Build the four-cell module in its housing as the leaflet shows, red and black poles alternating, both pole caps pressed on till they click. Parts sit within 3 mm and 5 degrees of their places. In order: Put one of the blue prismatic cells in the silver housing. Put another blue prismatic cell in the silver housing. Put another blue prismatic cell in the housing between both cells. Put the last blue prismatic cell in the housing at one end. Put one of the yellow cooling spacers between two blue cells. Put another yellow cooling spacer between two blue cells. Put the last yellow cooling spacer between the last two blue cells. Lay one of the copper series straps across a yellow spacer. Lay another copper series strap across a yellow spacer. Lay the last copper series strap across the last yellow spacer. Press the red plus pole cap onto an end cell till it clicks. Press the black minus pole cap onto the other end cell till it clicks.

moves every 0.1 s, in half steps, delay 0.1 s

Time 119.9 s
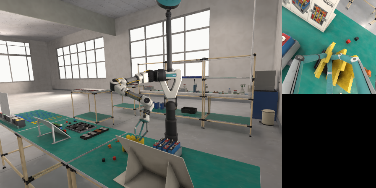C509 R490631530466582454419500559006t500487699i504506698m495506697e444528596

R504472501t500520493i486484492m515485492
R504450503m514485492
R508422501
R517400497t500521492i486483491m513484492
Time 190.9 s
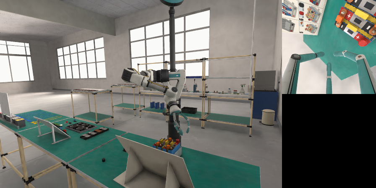C509 R570608494519575436563541566034t500477699i520512699m479512699e479507544

hold
hold
hold
hold
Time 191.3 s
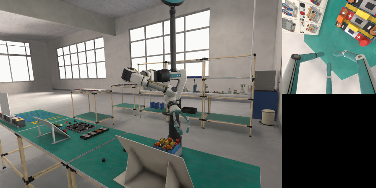C509 R568607496519574436563541566034t500477699i520512699m479512699e478507545

hold
hold
hold
hold
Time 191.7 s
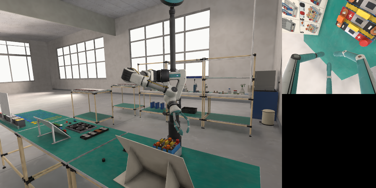C509 R569607496519574436563541566034t500477699i520512699m479512699e479507544

hold
R477502504
R446508505497502504500e454498531
R406516507495502505500e426504555
